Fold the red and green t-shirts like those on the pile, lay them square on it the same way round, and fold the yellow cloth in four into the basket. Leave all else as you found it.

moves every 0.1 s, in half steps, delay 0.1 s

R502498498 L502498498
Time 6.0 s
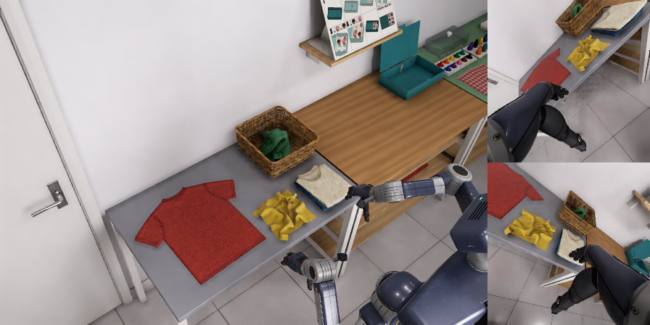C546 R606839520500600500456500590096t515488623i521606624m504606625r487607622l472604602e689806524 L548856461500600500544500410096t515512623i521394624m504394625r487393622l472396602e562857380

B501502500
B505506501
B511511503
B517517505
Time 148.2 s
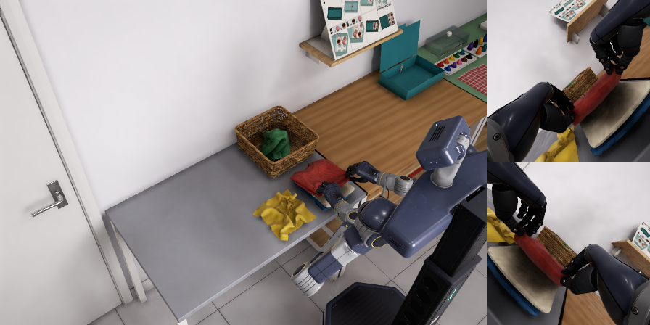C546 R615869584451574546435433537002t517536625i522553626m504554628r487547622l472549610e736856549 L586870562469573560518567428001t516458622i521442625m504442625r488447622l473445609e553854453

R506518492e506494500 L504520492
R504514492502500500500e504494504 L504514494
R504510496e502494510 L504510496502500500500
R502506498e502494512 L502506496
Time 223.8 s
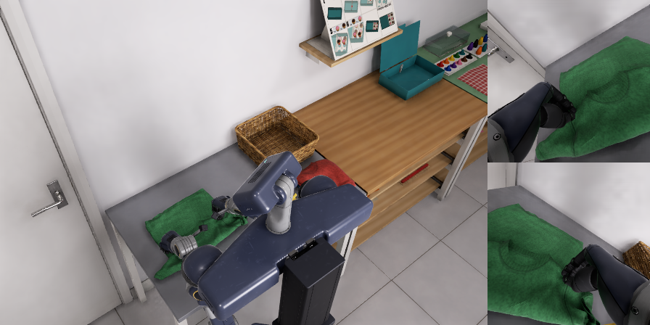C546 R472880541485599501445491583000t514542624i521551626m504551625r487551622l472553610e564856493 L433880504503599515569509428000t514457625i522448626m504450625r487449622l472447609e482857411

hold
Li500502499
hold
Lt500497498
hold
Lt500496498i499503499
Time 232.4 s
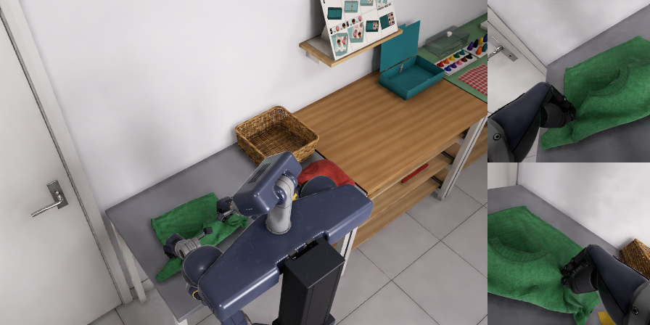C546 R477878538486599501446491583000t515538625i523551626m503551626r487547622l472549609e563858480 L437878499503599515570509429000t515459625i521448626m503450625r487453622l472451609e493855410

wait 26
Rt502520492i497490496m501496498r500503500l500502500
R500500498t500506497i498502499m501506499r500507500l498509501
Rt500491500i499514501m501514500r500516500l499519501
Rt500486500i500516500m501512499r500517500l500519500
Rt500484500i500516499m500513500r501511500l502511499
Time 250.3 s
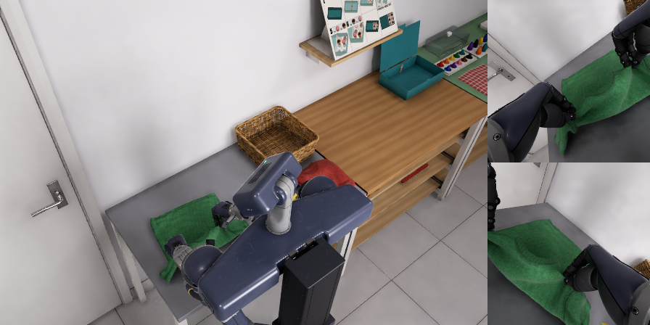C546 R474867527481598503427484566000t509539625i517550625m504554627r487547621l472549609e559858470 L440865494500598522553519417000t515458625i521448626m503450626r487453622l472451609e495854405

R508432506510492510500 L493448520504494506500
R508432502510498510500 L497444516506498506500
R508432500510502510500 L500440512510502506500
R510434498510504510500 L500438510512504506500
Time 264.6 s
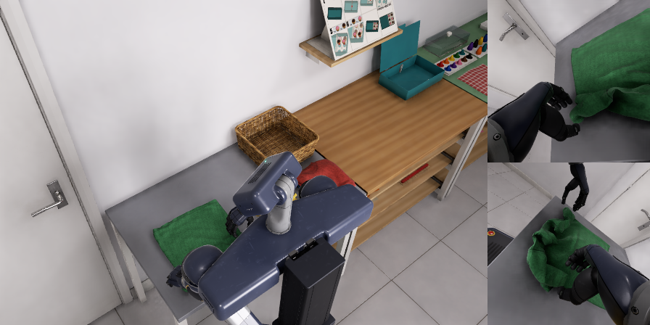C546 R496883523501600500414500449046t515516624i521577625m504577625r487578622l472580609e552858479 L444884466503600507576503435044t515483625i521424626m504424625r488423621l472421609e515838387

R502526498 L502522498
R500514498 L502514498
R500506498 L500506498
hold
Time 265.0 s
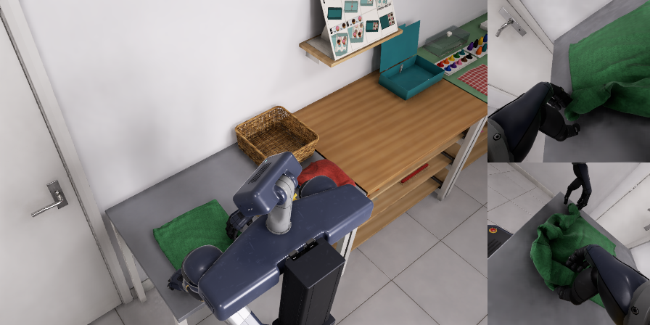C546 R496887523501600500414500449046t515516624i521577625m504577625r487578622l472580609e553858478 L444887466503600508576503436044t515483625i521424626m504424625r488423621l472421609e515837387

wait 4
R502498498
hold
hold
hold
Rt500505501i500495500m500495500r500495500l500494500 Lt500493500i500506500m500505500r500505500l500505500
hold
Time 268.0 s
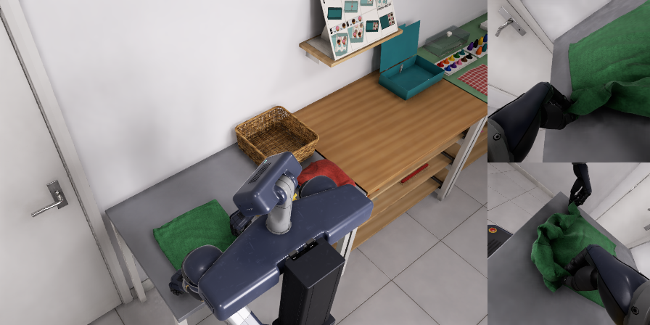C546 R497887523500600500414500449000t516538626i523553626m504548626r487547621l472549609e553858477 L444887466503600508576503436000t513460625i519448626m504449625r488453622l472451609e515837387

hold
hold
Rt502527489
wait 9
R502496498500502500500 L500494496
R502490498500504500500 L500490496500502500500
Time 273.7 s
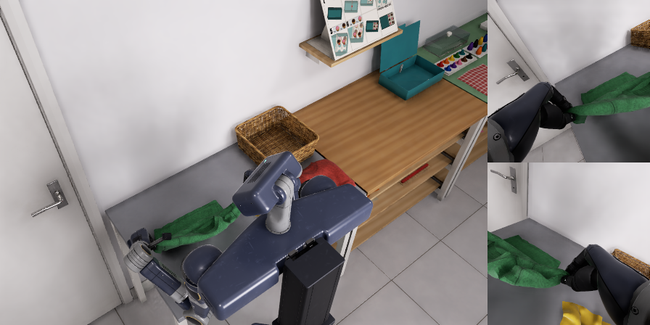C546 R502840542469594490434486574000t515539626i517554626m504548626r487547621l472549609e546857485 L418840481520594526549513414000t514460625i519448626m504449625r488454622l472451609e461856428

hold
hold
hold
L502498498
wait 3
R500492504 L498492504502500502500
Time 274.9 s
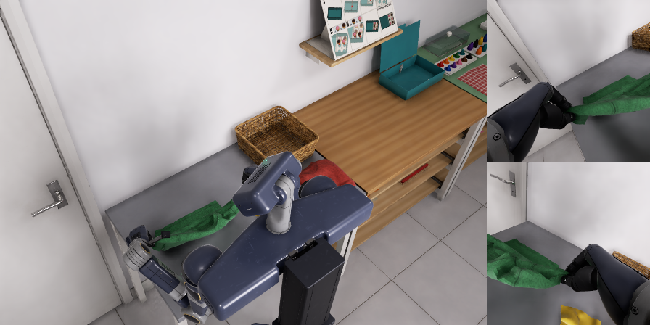C546 R500835545466594492435483574000t515539626i517554626m504548626r487547621l472549609e541855492 L415835484518594530549518414000t514460625i519448626m504449625r488454622l472451609e456854433

R472440543510500508500e448472554 L468440539512500506500
R472440547512500510500e448466552 L466438543514500509500
R470440547512500510500e458468548 L464438545514500509500
R470442549512500510500 L466440545514500509500
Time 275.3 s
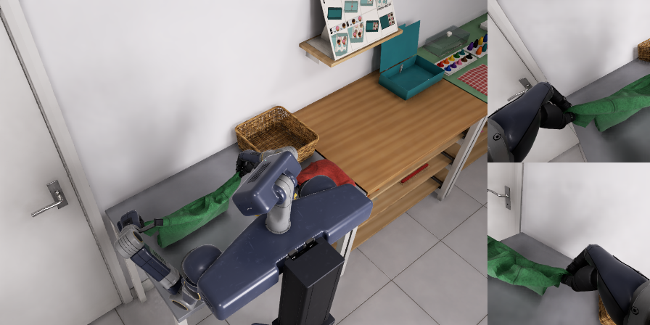C546 R493821557459591500436471572000t515539626i517554626m504548626r487547621l472549609e530849503 L406820495513591539547529417000t514460625i519448626m504449625r488454622l472451609e446848443

R468442551512500510500 L464442545514500509500
R468444551512500510500 L464444547514500507500
R468446551512500510500 L464444549514500507500
R466450553512500510500 L462448551514500509500
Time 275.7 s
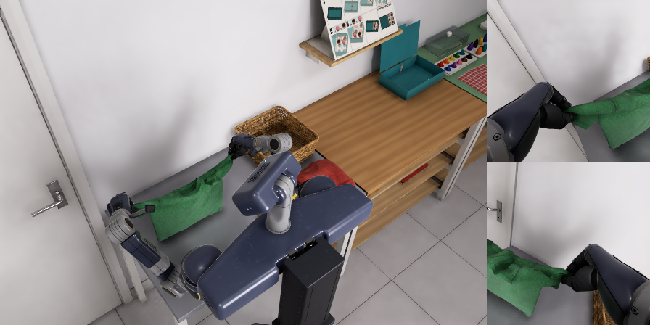C546 R486810567453588506438462569000t515539626i517554626m504548626r487547621l472549609e524841513 L399809505509588547545538419000t514460625i519448626m504449625r488454622l472451609e439841451

R464454555512502510500 L460452552514498509500e483470533
R460460556512502510500 L458460556514498509500e489472530
R458466560512500510500 L458466558514500509500
R458470562514500513500 L458470560514500509500
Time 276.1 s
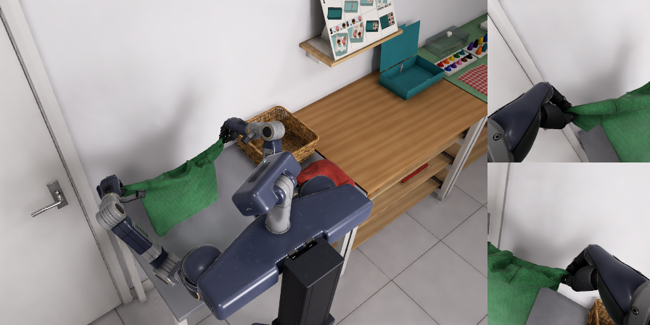C546 R477800580447584513441453566000t515539626i517554626m504548626r487547621l472549609e520834518 L389800518504584555543548423000t514460625i519448626m504449626r488454622l472451609e435834457

R456474562512500512500 L458474560514500507500
R456482562510502508500 L456482562512498506500
R456490562508502506500 L453490564510498504500m500507497
R460506556 L460504556
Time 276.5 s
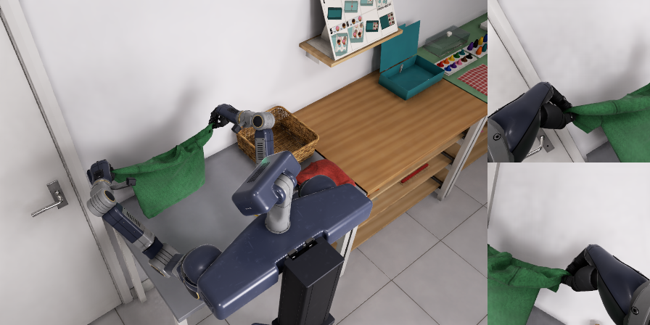C546 R467796595442579519444444562000t515539626i517554626m504548626r487547621l472549609e518829523 L379795532500579562540556428000t514460625i519448626m504449626r488454622l472451609e432828461

R468518545 L468518545
R479520529 L479520529
R489516516 L489514516
R498506506
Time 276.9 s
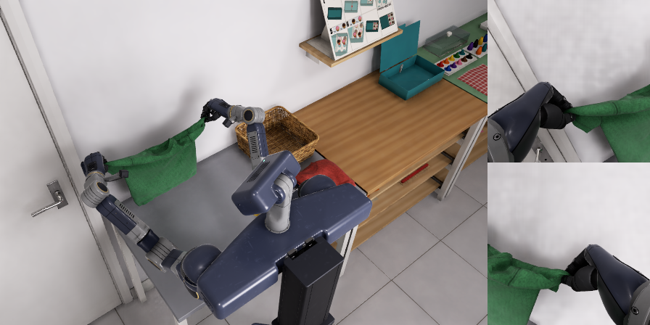C546 R460799604441578520445443561000t515539626i517554626m504548626r487547621l472549609e517827524 L372798541500578563540557429000t514460625i519448626m504449626r488454622l472451609e431826462

R502500500 L500500500
hold
hold
hold
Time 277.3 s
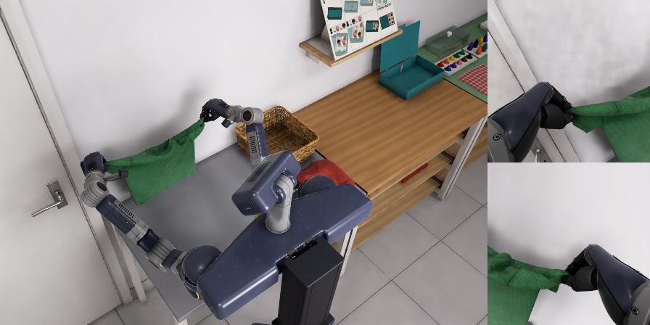C546 R460799605441578520445443561000t515539626i517554626m504548626r487547621l472549609e517827524 L372799542500578563540558429000t514460625i519448626m504449626r488454622l472451609e431826462

hold
hold
hold
hold
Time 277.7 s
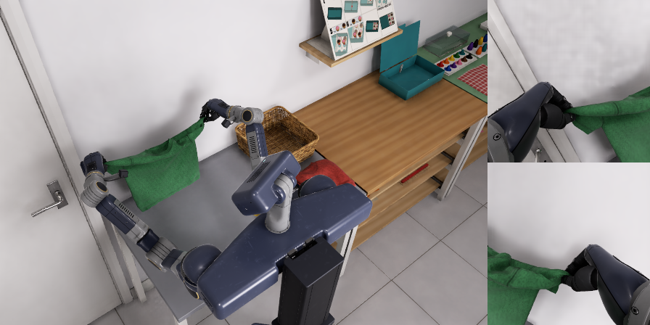C546 R459800605441578520445443561000t515539626i517554626m504548626r487547621l472549609e517827524 L372799542500578563540558429000t514460625i519448626m504449626r488454622l472451609e431826462

hold
hold
hold
hold
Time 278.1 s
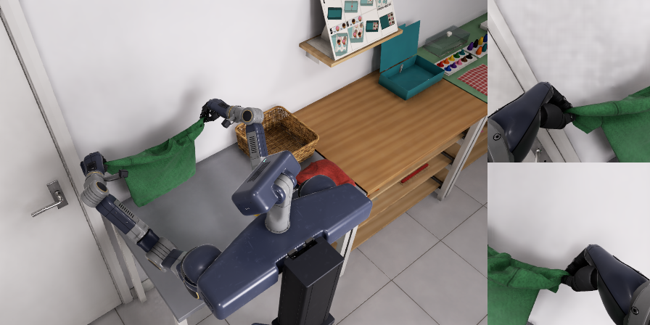C546 R459800605441578520445443561000t515539626i517554626m504548626r487547621l472549609e517827524 L372799542500578563540558429000t514460625i519448626m504449626r488454622l472451609e431826462

hold
hold
hold
hold
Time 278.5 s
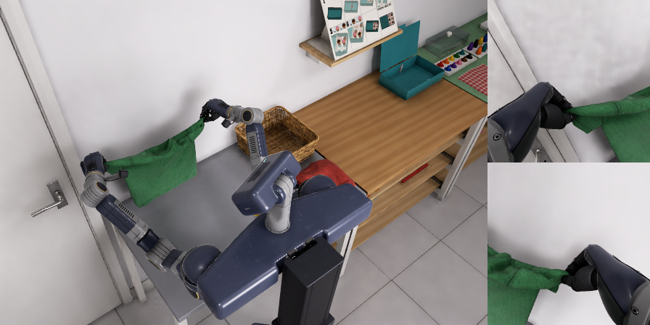C546 R459800605441578520445443561000t515539626i517554626m504548626r487547621l472549609e517827524 L372799542500578563540558429000t514460625i519448626m504449626r488454622l472451609e431826462

hold
hold
hold
hold
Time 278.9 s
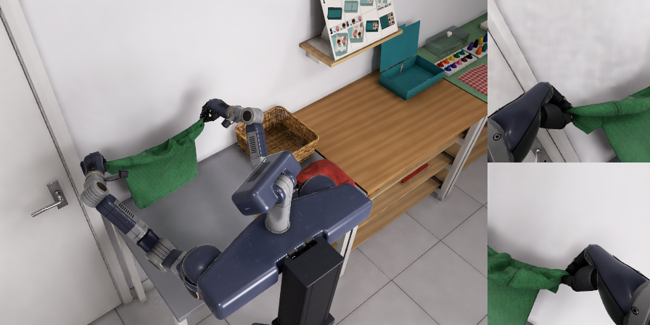C546 R459800605441578520445443561000t515539626i517554626m504548626r487547621l472549609e517827524 L372799542500578563540558429000t514460625i519448626m504449626r488454622l472451609e431826462

hold
hold
hold
hold
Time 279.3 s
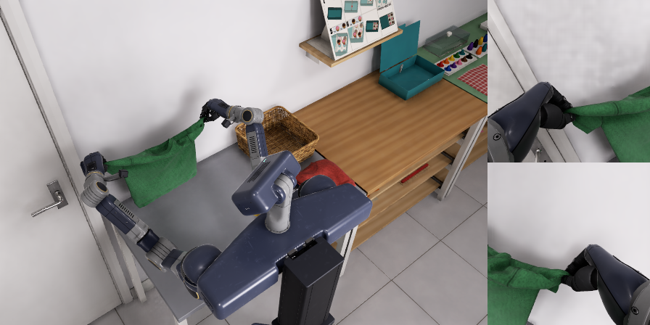C546 R459800605441578520445443561000t515539626i517554626m504548626r487547621l472549609e517827524 L372799542500578563540558429000t514460625i519448626m504449626r488454622l472451609e431826462

hold
R502504494 L504498494
R504512490 L506500490
R509524482 L509502482
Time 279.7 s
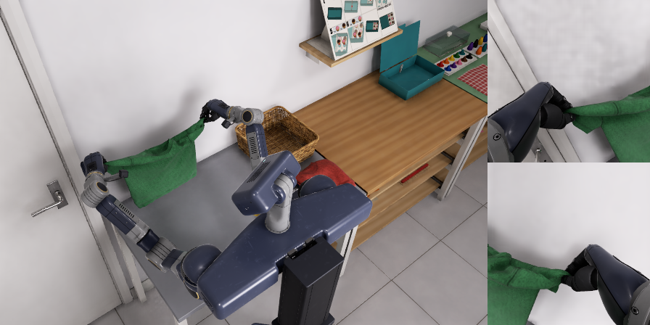C546 R460801604441578520445443561000t515539626i517554626m504548626r487547621l472549609e518828523 L372799541500578563540558429000t514460625i519448626m504449626r488454622l472451609e431826462

R513534474 L511502474
R519542469e509538466 L517508467
R523544463 L522512461
R528542459 L528520457498500500500
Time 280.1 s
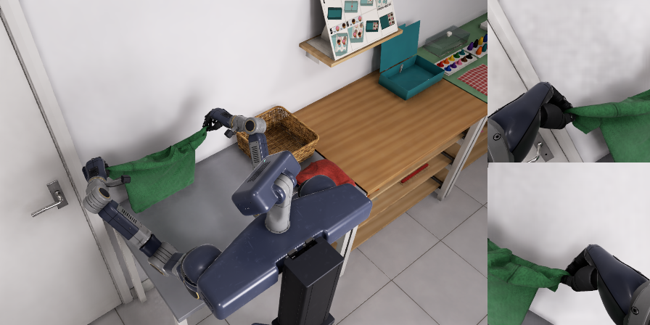C546 R463810598441578520446443561000t515539626i517554626m504548626r487547621l472549609e520836516 L376801535500578563540558429000t514460625i519448626m504449626r488454622l472451609e433831459

R532536457498500500500 L532524455
R534532455496500498500 L534530455496500498500
R532528455496498496500 L532532457494500496500
R532528457496498496500 L532534457
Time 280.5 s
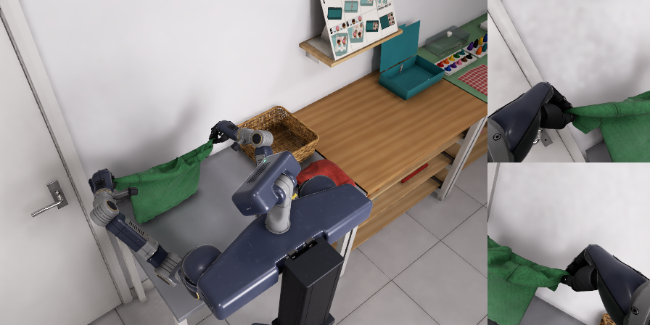C546 R470817588442579519445444562000t515539626i517554626m504548626r487547621l472549609e525844508 L382808525500579561542555428000t514460625i519448626m504449626r488454622l472451609e438839454

R532530457494500496500 L532534455496502498500
R532532455 L534534455494502498500
R532532455496500496500 L534534455494500496500
R532532457494500496500 L532534455494500496500
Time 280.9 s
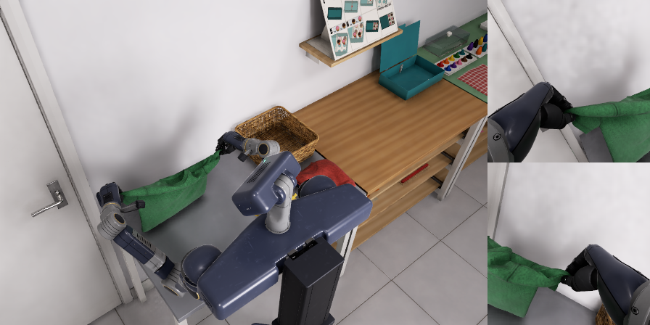C546 R477825579444581517443448564000t515539626i517554626m504548626r487547621l472549609e532850501 L389816516502581558542552426000t514460625i519448626m504449626r488454622l472451609e444846447

R532532457494500496500 L532534455494500498500
R532536457496498496500 L532534455494500498500
R532536457496498496500 L534534455494502496500
R532536457494500496500 L532536457494502496500
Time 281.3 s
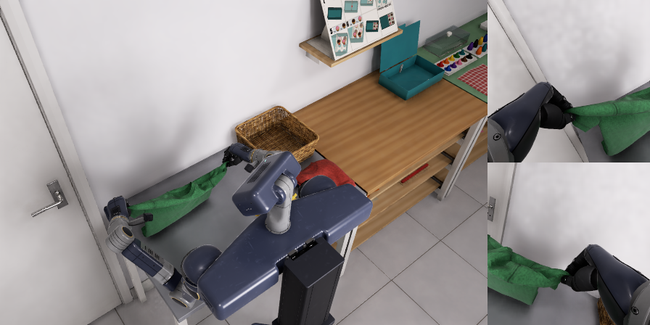C546 R483832569447583514442452565000t515539626i517554626m504548626r487547621l472549609e539855492 L396823506504584555543548424000t514460625i519448626m504449626r488454622l472451609e451851440

R530538459494500496500 L530538457494500496500
R528538461494500496500 L530538457494500496500
R530538461494500496500 L530540459494500498500
R528540461494500496500 L530540461494500498500
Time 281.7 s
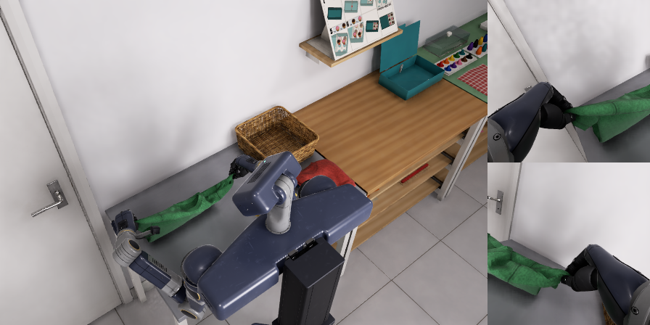C546 R490841561449586510440457568000t515539626i517554626m504548626r487547621l472549609e549858482 L403832497506586551545544422000t514460625i519448626m504449626r488454622l472451609e459856431

R527542463496500496500 L530542459494500496500
R527542463496498496500 L530542459
R527542463 L528542461496502498500
R525542465496500498500 L527544463496502498500
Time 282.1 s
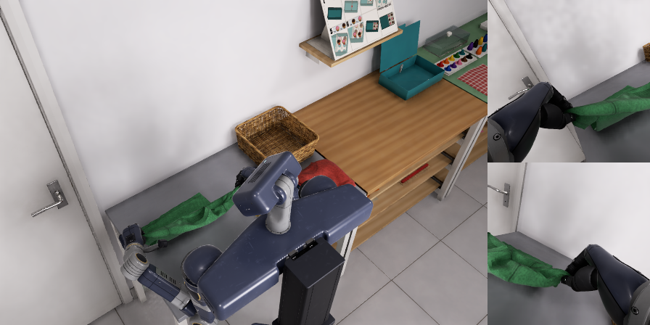C546 R496850553452587508439460568000t515539626i517554626m504548626r487547621l472549609e559858471 L409842488508587548545540420000t514460625i519448626m504449626r488454622l472451609e469858421

R523544465 L527546463496500498500
R523544467498500498500 L527546463496500498500
R525544467496500498500 L527544463496500498500
R523546469496500498500 L525546463
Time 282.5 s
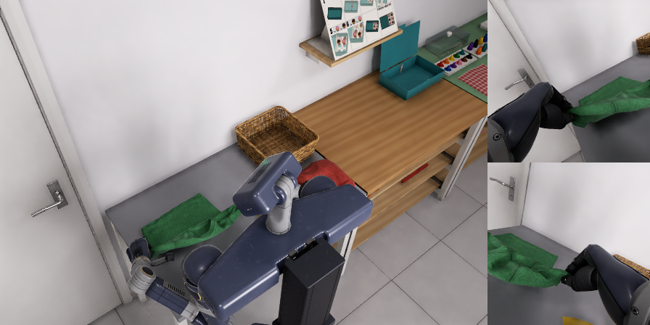C546 R501860545453588506438463569000t515539626i517554626m504548626r487547621l472549609e570855461 L415852480509588546546537419000t514460625i519448626m504449626r488454622l472451609e480858411

R521546469496500498500e548478462 L525548463498500498500
R521544471498500498500 L525548465496500498500
R521542473498500496500 L525548465496500498500
R519542475498502494500 L525550467496500500500
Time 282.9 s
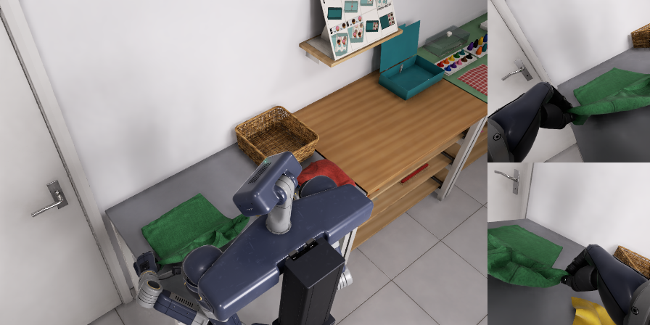C546 R506871538456590504437466570000t515539626i517554626m504548626r487547621l472549609e579850453 L421864471510589544547534418000t514460625i519448626m504449626r488454622l472451609e491854401

R515540477500502494500 L523550469494500502500
R513534480500502494500 L521546471494498502500e536478461
R511528484500502494500 L519540475494498502500
R506518488 L513528482496498504500
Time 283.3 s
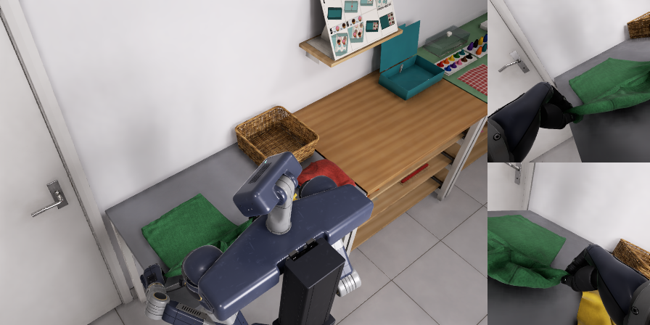C546 R508878535459591504437469571000t515539626i517554626m504548626r487547621l472549609e584847448 L425873466509591540547532418000t514460625i519448626m504449626r488454622l472451609e499849393

R504510494502500496500 L506516492
R502506498 L504508496498500500500
R502502498
hold
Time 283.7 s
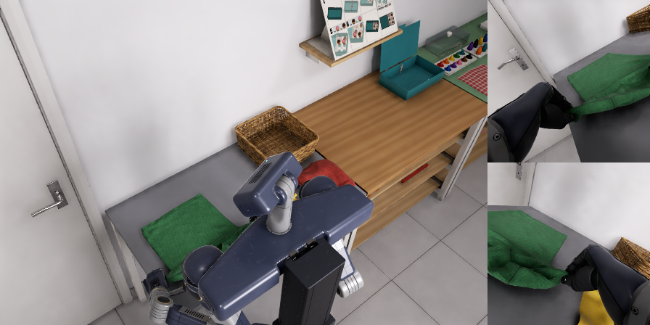C546 R509880534461592505437469571000t515539626i517554626m504548626r487547621l472549609e584846448 L426875465508592539547531417000t514460625i519448626m504449626r488454622l472451609e501848392

hold
hold
L500500498500500502500
R500502498 L502504498
R502506496500502498500 L506510498498500502500
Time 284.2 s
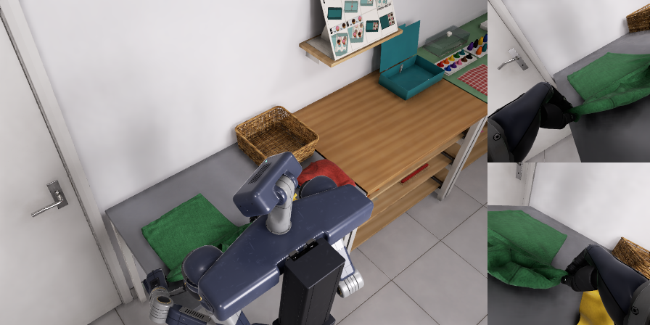C546 R509880534461592505437469571000t515539626i517554626m504548626r487547621l472549609e585846447 L426876465507592538547531417000t514460625i519448626m504449626r488454622l472451609e501848391

R502508496502502496500 L508514498496498502500
R504510496502502494500 L508518496496498504500
R504512494502502494500 L510520496496498504500
R504512494502502496500 L510522496496498504500
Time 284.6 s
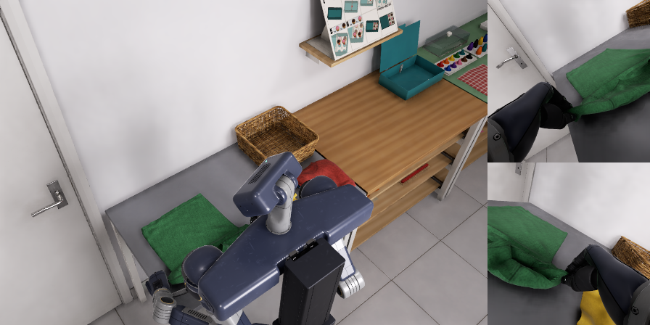C546 R509882533464593507437470571000t515539626i517554626m504548626r487547621l472549609e585845446 L427880464504593536547530417000t514460625i519448626m504449626r488454622l472451609e503846389

R504512494502502496500 L510522496496498504500
R502512494500502494500 L508520496496498504500
R502510494 L506516496496500502500
R502508496502500498500 L506510498498500502500
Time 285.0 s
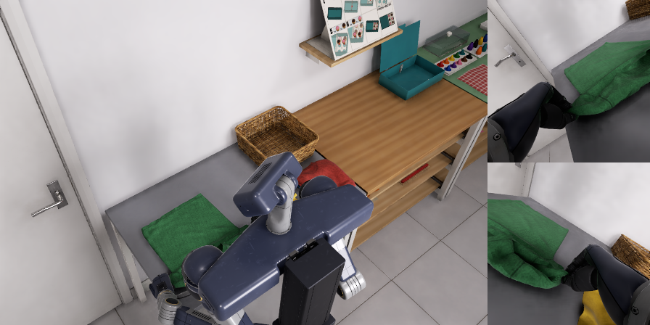C546 R510885532467594508437472572000t515539626i517554626m504548626r487547621l472549609e585845445 L429884463502594533547528417000t514460625i519448626m504449626r488454622l472451609e505844387

R502506498502500498500 L504506500
hold
hold
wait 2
Rt502523491i503485494m500496497r500502501l499502500 L500500498498500500500t503479491i501512495m501504497r499497500l500498500
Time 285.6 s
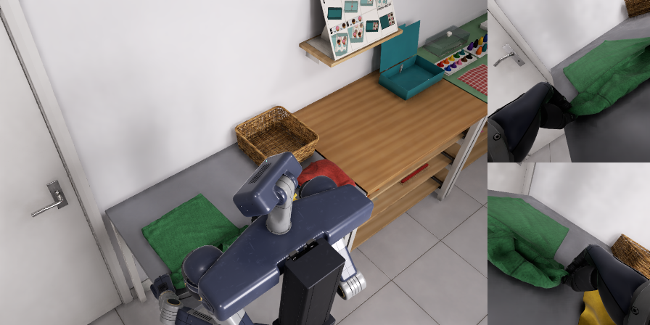C546 R510886532468594509436472572000t515539626i517554626m504548626r487547621l472549609e586844445 L429885464501594533547528417000t514460625i519448626m504449626r488454622l472451609e506843387

R500498500498500498500t501506497i504497499m499508501r500508501l498510501 Lt502495497i502499499m500493499r499489501l498490501
R500496500498500496500t499487499i503515500m500519501r499520502l498522501 L502498500496500498500t501514500i501484500m500482501r499479502l499478501
R502496500498500496500t498479499i501518499m500521500r500521500l500522500 L500496500t500522500i499480499m500479501r500478501l500478500
R502496498496500496500t499479499i500518499r501514499 L500496500494500500500t500522500i499482499m500484500r501486499l501487499
